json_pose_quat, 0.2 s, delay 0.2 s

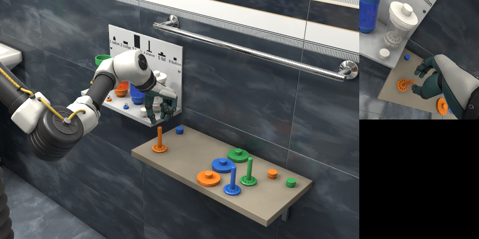R 450 -465 111, 0 0 -100, 93 -38 0, 24, tips 15 27 124, 24 66 126, 6 67 125, -10 40 66, -21 39 60. Base. Camera -649 -1080 760, 79 40 -46, 45 -89 2
{"arm": {"position": [0.450, -0.465, 0.111], "rotation": [0.001, -0.830, -0.558, 0.001], "gripper": 0.024, "thumb": [0.015, 0.027, 0.124], "index": [0.024, 0.066, 0.126], "middle": [0.006, 0.067, 0.125], "ring": [-0.010, 0.040, 0.066], "little": [-0.021, 0.039, 0.060]}, "base": [0.000, 0.000, 0.000]}

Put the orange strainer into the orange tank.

{"arm": {"position": [0.451, -0.465, 0.082], "gripper": 0.025, "index": [0.024, 0.067, 0.126]}}
